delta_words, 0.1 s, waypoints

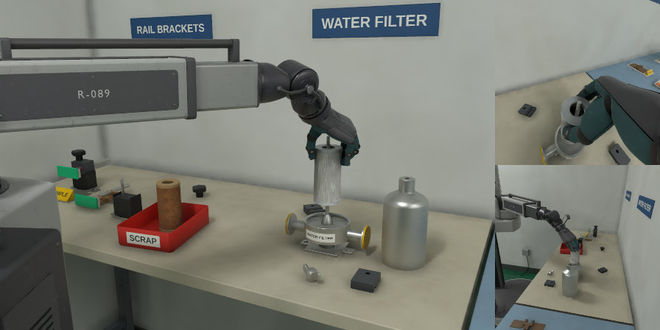R 170 263 1065, -12 87 47, 98 3 18, 53, tips 16 12 123, 21 80 123, 4 81 123, -12 74 120, -27 74 108. Camera 1286, -1 26 97, 100 3 0

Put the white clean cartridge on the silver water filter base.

R down 40 tipaway 1 tipright 2 close 16t499508498i500494500m500494499r500499500l500501500
